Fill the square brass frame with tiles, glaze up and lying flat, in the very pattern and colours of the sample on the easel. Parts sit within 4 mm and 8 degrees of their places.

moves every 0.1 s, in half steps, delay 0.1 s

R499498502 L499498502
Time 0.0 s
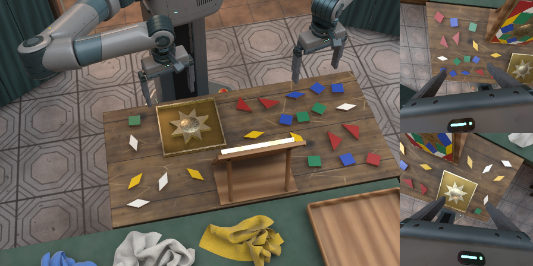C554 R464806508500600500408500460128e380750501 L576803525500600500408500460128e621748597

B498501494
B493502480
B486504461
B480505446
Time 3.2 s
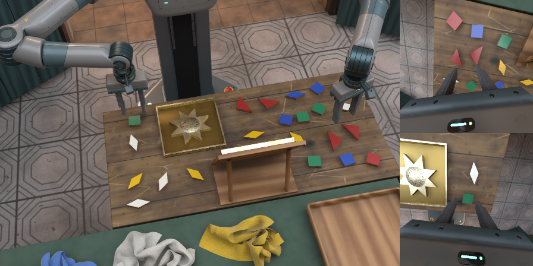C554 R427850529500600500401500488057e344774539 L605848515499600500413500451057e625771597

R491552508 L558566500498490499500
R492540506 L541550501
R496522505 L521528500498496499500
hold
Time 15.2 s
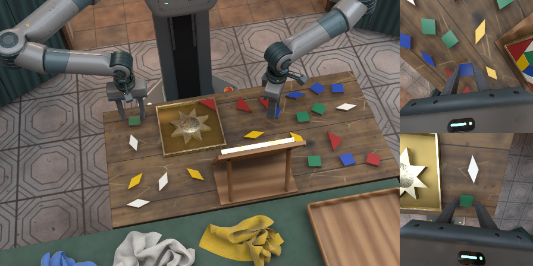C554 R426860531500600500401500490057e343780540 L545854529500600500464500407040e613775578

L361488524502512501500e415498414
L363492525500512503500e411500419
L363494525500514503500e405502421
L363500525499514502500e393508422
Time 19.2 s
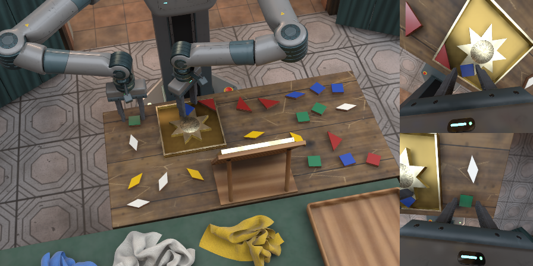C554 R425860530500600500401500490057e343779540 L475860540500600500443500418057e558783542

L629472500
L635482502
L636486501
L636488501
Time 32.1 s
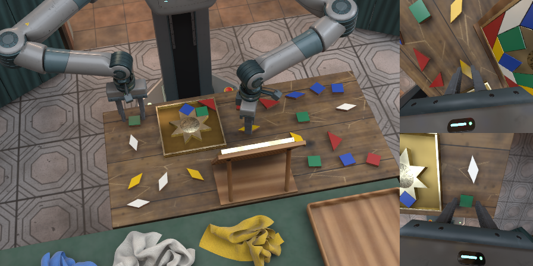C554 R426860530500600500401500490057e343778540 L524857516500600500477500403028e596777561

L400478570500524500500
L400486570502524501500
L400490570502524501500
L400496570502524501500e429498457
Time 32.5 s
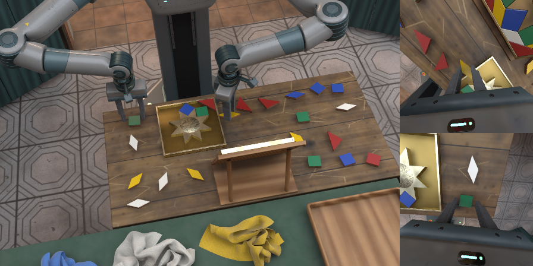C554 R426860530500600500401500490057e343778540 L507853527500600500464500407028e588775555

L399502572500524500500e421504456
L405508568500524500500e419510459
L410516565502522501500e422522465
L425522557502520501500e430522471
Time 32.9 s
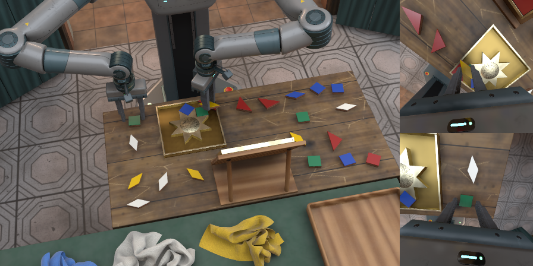C554 R425860530500600500401500490057e343778540 L490854539501600500451500413028e576776548

L441526544502516501500
L462520528
hold
hold
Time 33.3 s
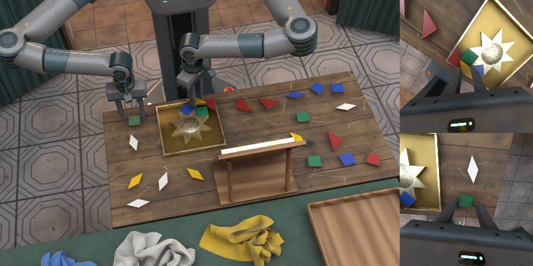C554 R425860530500600500401500490057e343778540 L480858546500600500443501418028e565779544

hold
hold
hold
R500508503 L500508503
R500516503 L500518503
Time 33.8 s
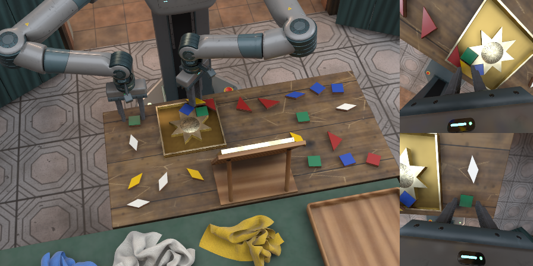C554 R426860530500600500401500490057e343778540 L480858546500600500443500418028e564780544

R502520501 L502522504
R502516501 L502516501
R503510503 L502508501
hold
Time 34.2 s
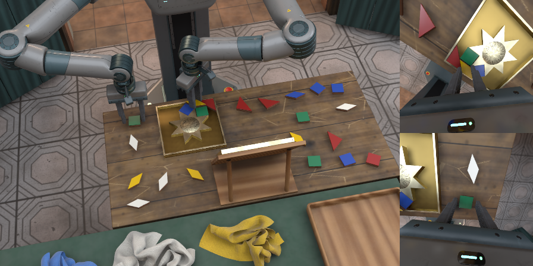C554 R425863530500600500401500490057e343780540 L480861546500600501443501418028e564782544

hold
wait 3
R502496501
R503496503
hold
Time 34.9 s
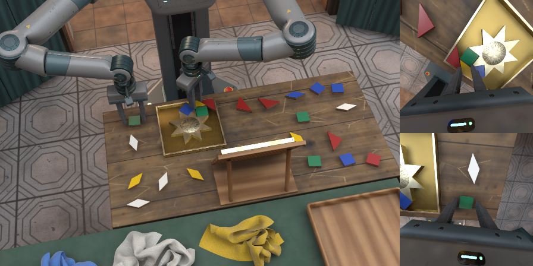C554 R426864530500600500401500490057e343781540 L480862546500600500443500418028e564782544

hold
hold
R502498501500500500480 L500498503500500500529
hold
hold
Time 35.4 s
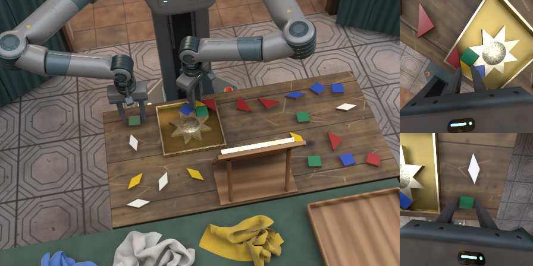C554 R426864531500600500401500490052e343780540 L480862546500600500443500418033e564782544

hold
R506492502 L509496502500502500500
R526468504498498499496 L537482500500508500500
R552442507498496499500 L572466499499518502500
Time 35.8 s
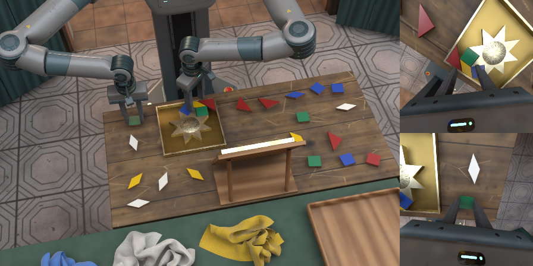C554 R426863530500600500401500490040e344780540 L480861546500600501443501418057e564782544

R579438509500494500500 L600464496499526502500
R595454513500494500500 L613472497500534500500
R603478512502494501500e601490437 L617486495500536500500
R602492511500494500500 L615496495501538498500
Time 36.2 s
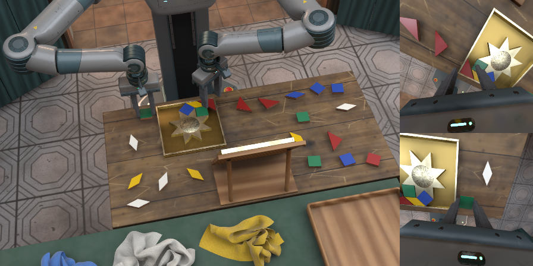C554 R439855532500600500401500487040e353777533 L497856545499600500431500428057e579777550

R597502509500494500500 L609506496500536497500
R589512510498494499500 L599514498500534497500
R570518510 L578520498498526499500
R552518507 L555522500500520500500e543504536
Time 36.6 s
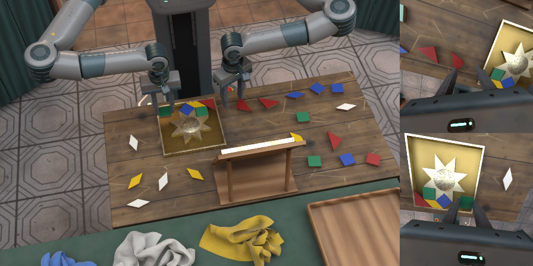C554 R455856533500600500401500483040e370778524 L515857544500600500417500444057e595775560

R527512505500498500500 L531516500
R511506502
hold
hold
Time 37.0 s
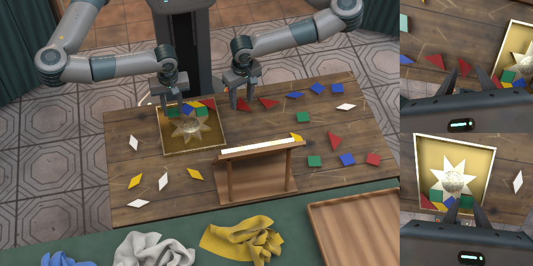C554 R461858534500600500402500482040e378780521 L521860544500600500413500450057e601776565

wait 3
R499498502
hold
hold
R496508502 L499508502
R496518502 L499516502
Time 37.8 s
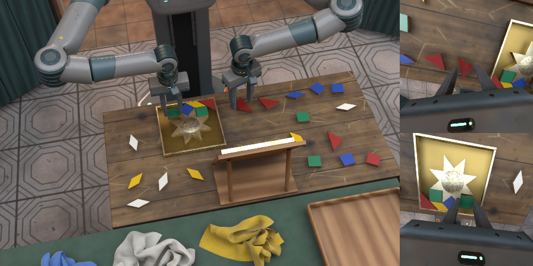C554 R461858533500600500402500482040e378780521 L521860544500600500414500450057e601776565

R499522502 L499520502
R503518500 L499516502
L500510500
R502504501498502499500
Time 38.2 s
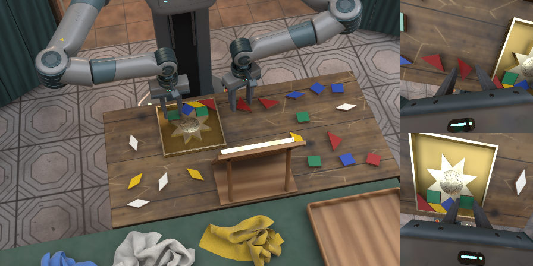C554 R460861533500600500402500482040e378782521 L520863544500600500414500450057e601778565

hold
R499498502
hold
R499498502500500500510 L499498502500500500479
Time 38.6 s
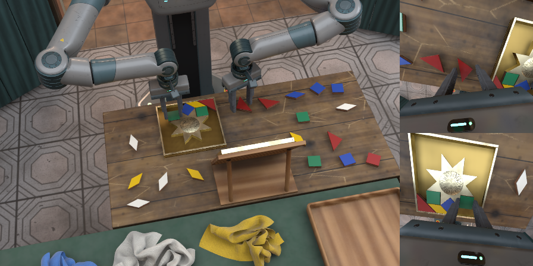C554 R460862533500600500401500483040e377783521 L521864544500600500414500450057e601778565

R500498503500500500507
hold
hold
R498496496 L496492502
R489482464500508500500 L476466500500508500500
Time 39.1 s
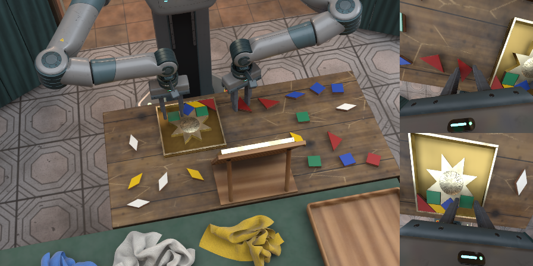C554 R460862533500600500401500483047e377783521 L520864544500600500414500450040e600778565

R479466429500518500500 L450440500500516500500
R470462403500530500500 L426440497498528499500
R466470395500538500500 L412458498500536500500
R466480392500544500500 L409476499500542500500e422484444
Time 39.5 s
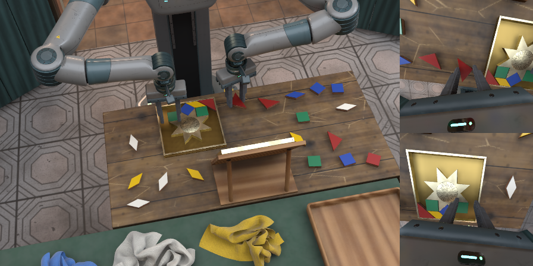C554 R458858524500600500400500491047e374780522 L514857543500600500410500457040e596774561

R468486393500546500500 L410484497500544500500e419488447
R469488395500546500500e490488502 L410486497500544500500e417488453
R469490395497546500500 L412488498500542500500
R469492395497546500500 L410490497499542502500
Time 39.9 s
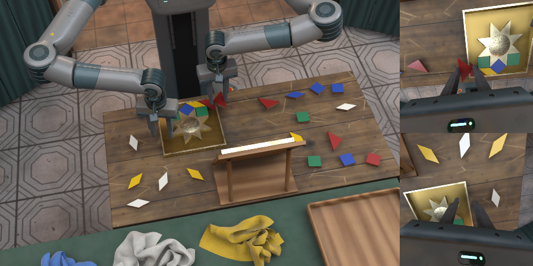C554 R452855505500600501402500518047e370778524 L499853543501600500402501481040e581772551

R469494395497546500500 L411494500499542502500
R470496393497546500500 L410496497499542502500
R470498393499544502500 L412498498500542500500
R469500395499544502500 L412500498500544500500
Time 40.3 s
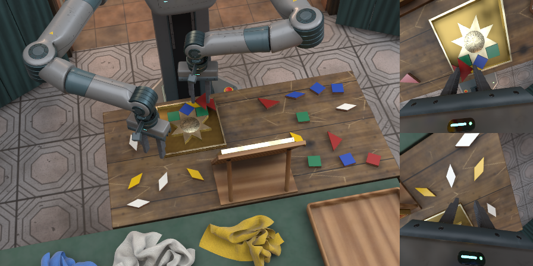C554 R447854487500600501410500544047e371777523 L483852542500600500400500506040e566771544

R469502395497546500500 L412502498500544500500
R471506396497546500500 L412506498499544502500
R471510396497546500500 L412508498499542502500
R472514400497544500500 L418514498499540502500
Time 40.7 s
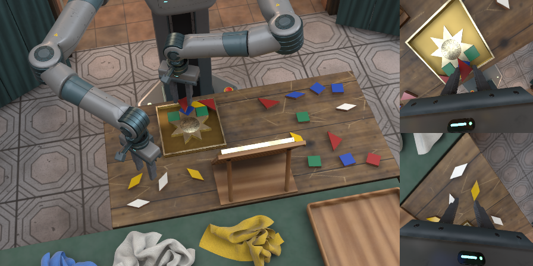C554 R441855468500600501425500566047e376778522 L468853541501600500405501532040e551772540

R474518407497540500500 L423518497499536502500
R480522425497532500500 L438522499499530502500
R486522446497524503500 L453520499499522502500
R492516469497514503500 L473512501499514502500
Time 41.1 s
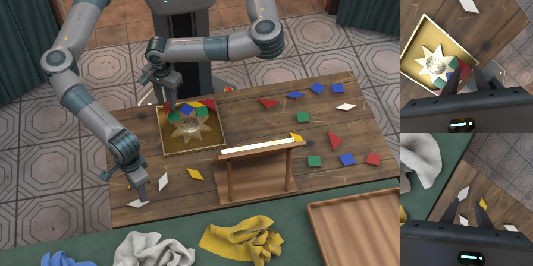C554 R436858451501600501444500583047e385780519 L454856540500600500414500552040e537775538

hold
R501500498497502500500
L502498504500500500500
hold
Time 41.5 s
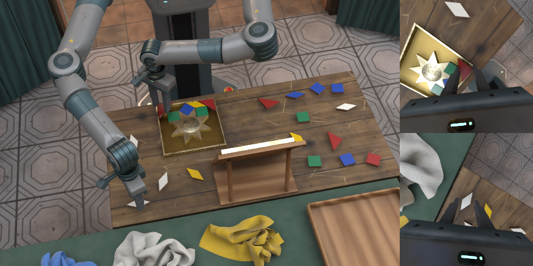C554 R435860447500600500449500586047e389781518 L450858540500600500418500557040e534776538

hold
hold
R503496503
R505496504 L503498503
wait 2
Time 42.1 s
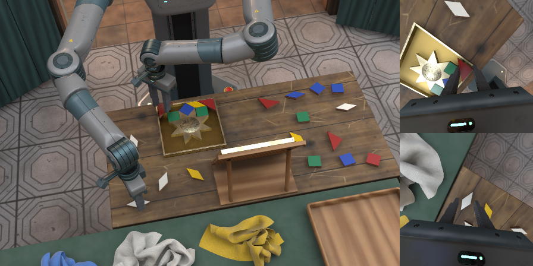C554 R435860447500600500449500586047e388781518 L450858540500600500418500557040e534776538

hold
hold
R500506503500502500500 L500506503
R499514504 L499516504
R500520506 L498520506
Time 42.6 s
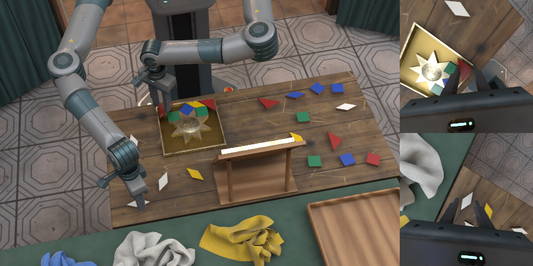C554 R435861447500600500449500586047e389781518 L451859540500600500418500557040e534776538

R502516504 L496516505
L498508506
R500502503
hold
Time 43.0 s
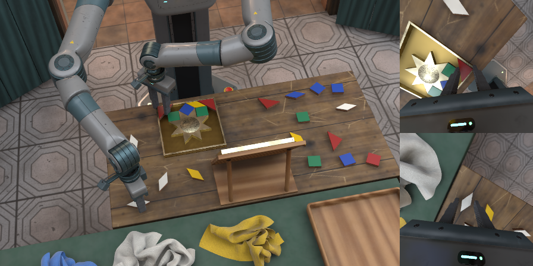C554 R435864448500600500450500586047e389783518 L450861541500600500418500557040e533778538

R500498503
hold
R502496504500502500477 L502500504500500500517
hold
hold
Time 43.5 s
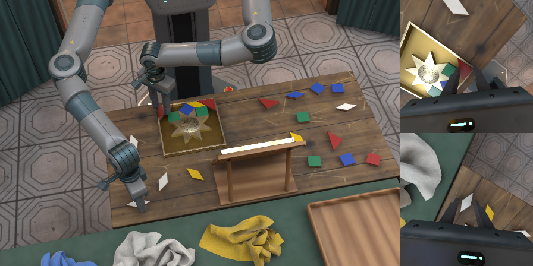C554 R435864447500600500450500587047e389783518 L450862541500600499418500557045e533778538

R502498501
R503492505500498500500 L506494502502498501500
R509466526500490500496 L537480506500492500500
R515440553499484502500 L573466513500482500500
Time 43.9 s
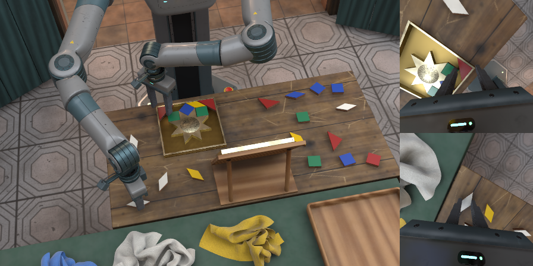C554 R435864448500600500450500587028e389783518 L450862541500600500418500557057e533778538

R522438576499482502500 L609464520500474500500e609472511
R524456589500486500500 L630472524500466500500e628478520
R526478596503488500500 L638482523500462500500e636484529
R526488596503488500500 L639490522501460498500e632490537
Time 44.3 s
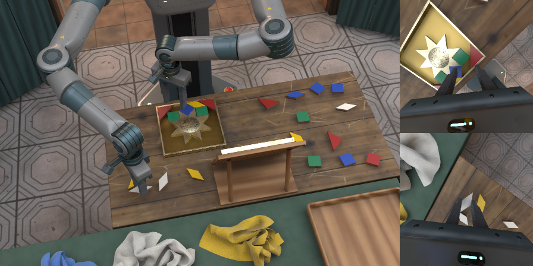C554 R438855458500600499443501582028e380778520 L465856543500600499411500545057e549774539

R526488596503488500500 L636492522501460498500e635492545
R526490596503490500500e474496509 L638494523501462498500e636490553
R527488597503490500500e477496509 L638492523501462498500
R527490597503490500500e485494505 L638490523501462498500
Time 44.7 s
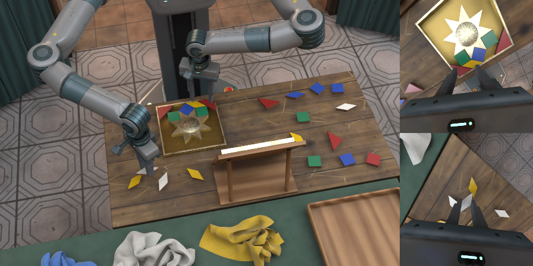C554 R443854474500600499437501578028e373777522 L489855547500600499403500523057e572772546

R527492597503488500500 L637494525501462498500
R526496596502488501500 L637496525500462500500
R526496596502488501500 L638498523500460500500
R526498596500490500500 L638498523500460500500
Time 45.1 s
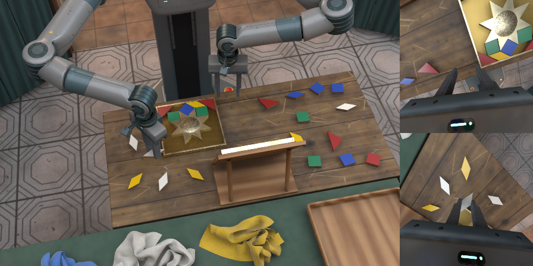C554 R447852490500600499432500573028e370776524 L512854550500600500400500501057e595771560

R527498594501490498500 L638500523501460498500
R527498594501490498500 L635500524501462498500e599492621
R526500596503488500500 L636500522501462498500
R526502596503488500500 L636500522501462498500
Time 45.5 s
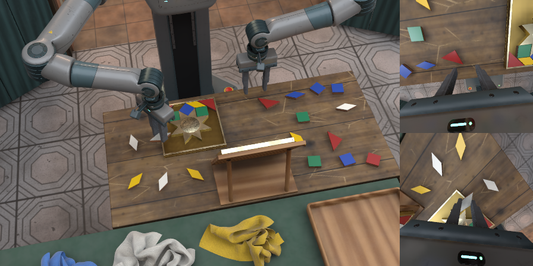C554 R452852506500600499428501569028e369776524 L536854554499600500403499477057e615771581

R526504596502488501500 L636502522501460498500
R526504593500490500500e526506491 L635506524500460497500
R526506593500490500500e530508489 L635508524500460497500
R524508592501490498500e533506489 L634508522498462499500
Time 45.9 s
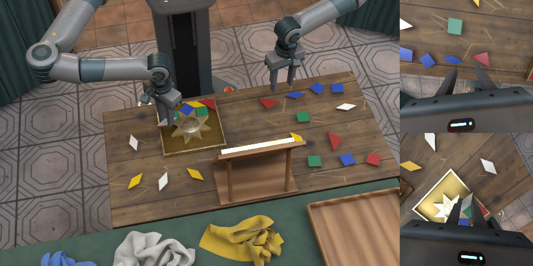C554 R457853522500600499423500564028e373778523 L560855558499600500411500455057e629771605

R522514588503488500500e539516488 L628512520500464500500
R520518581503490500500 L616516518500468500500
R515520566502492501500 L592520516500474497500
R509520548 L566522512500480497500
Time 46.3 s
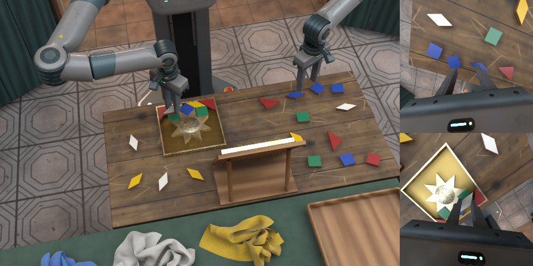C554 R461855537500600500419500559028e379780521 L582857561499600500423499437057e635772626

R503512527 L536514507
R501504511501498498500
R499500504 L503498503
hold
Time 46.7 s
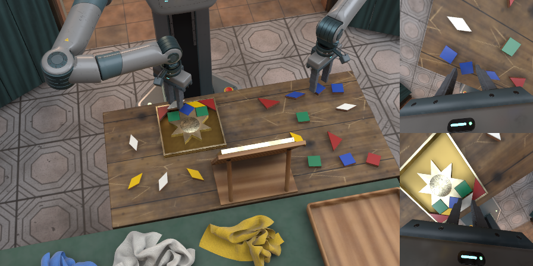C554 R463858543499600500418500557028e382782520 L591860562500600500428500430057e635772632

hold
hold
hold
R497500500 L497498500
R494500500 L494498500
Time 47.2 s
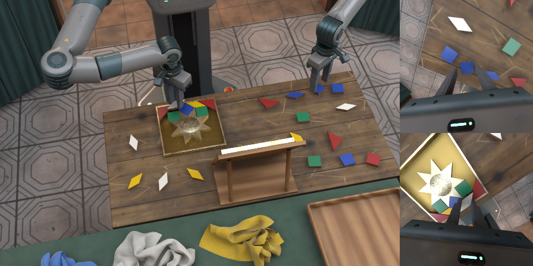C554 R463858543500600500418500557028e382783520 L591860563500600500428500430057e636772632

hold
L494496500
L497496500
hold
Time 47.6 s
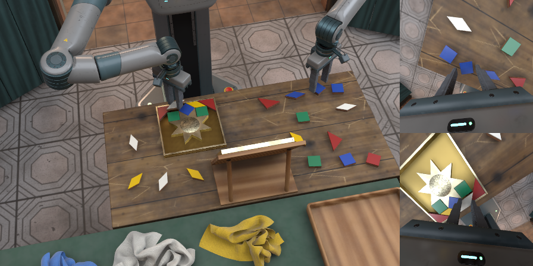C554 R462858543500600500418500557028e381783520 L591860562500600500428500430057e635773632

hold
R499508502 L497508500500498500500
R499516502500502500500 L498516499
R499520502 L498520499
R499516502 L498516499
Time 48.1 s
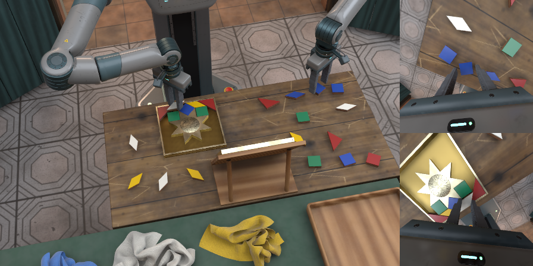C554 R462860543500600500418500557028e381784520 L591862562500600500429500430057e635773631

R499510502498500499500
hold
L497498503
hold
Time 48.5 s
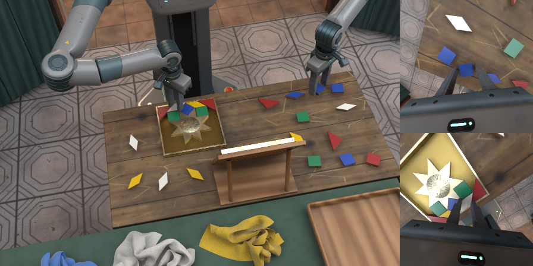C554 R463862543500600500418500557028e381785521 L591864562500600500429500430057e635774631

hold
R499498502500500500517 L499498502500500500480
hold
hold
